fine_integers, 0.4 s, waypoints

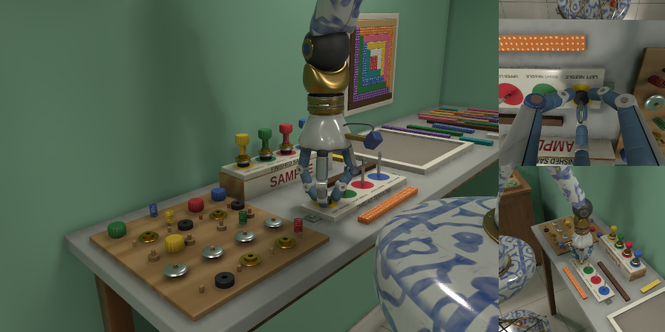R 422 -2 27, 0 -1 -100, 32 95 -1, 22, tips 0 -20 146, 16 9 146, -16 9 146. Base. Camera -80 468 314, 80 -51 -32, -54 -84 -4
42234,-222,2735,-5164,-30963,113,2187,0,-1963,14568,1648,917,14566,-1590,910,14611,0,0,0

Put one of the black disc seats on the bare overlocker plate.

42234,-222,2735,-5344,-30947,192,2845,0,-2156,14567,1927,1083,14565,-2006,1181,14603,59,54,3
